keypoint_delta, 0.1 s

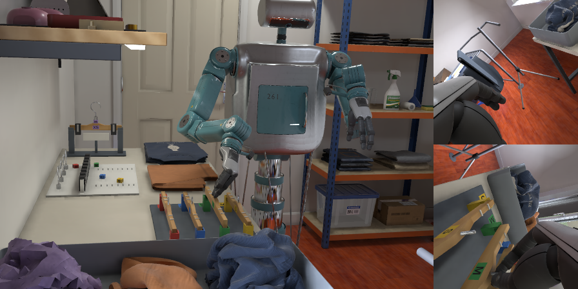R 16 436 1348, -49 86 -13, 20 -3 -98, 0, tips 16 39 125, 16 55 126, 7 44 68. L 448 283 1443, 0 100 0, -15 0 99, 96, tips 15 12 123, 21 -106 124, 4 -106 125. Base. Camera 548, 1 21 98, 100 -4 0

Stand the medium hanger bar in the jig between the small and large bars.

R502505500496499505497499496t501505498i501496499m500500500 L500500500 B500500500
